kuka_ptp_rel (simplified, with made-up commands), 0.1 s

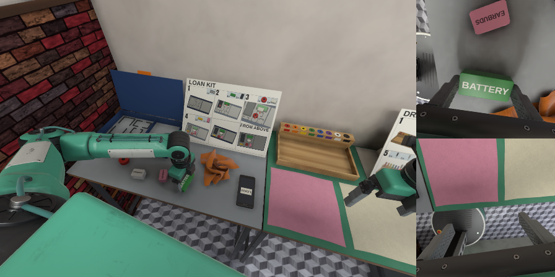R joints 88 63 -85 127 -89 93 -129, 452 -274 233, 1 0 -100, 22 -98 0, 110. L joints 46 59 -71 125 62 -86 151, 422 263 34, -1 0 -100, 100 -2 -1, 84. Torso joints 666. Base. Head 24 46. Camera 128 32 657, 63 28 -73, 40 -92 0

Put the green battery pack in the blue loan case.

R: PTP_REL {A1 -0.06, A2 0.00, A3 -0.04, A4 0.00, A5 -0.07, A6 -0.05, A7 0.00}
L: PTP_REL {A1 1.90, A2 0.63, A3 0.62, A4 1.13, A5 2.25, A6 -1.41, A7 -1.67}
L: GRIP(74.4)
